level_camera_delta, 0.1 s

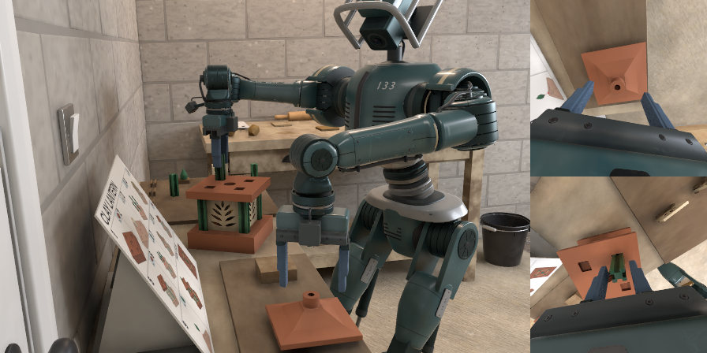R -121 284 1306, -1 100 0, 28 0 96, 38. L 68 376 789, -1 100 0, 98 1 -22, 84. Base. Camera 479, -1 24 97, 100 3 0

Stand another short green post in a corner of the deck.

R500497500500500500500 L500500500
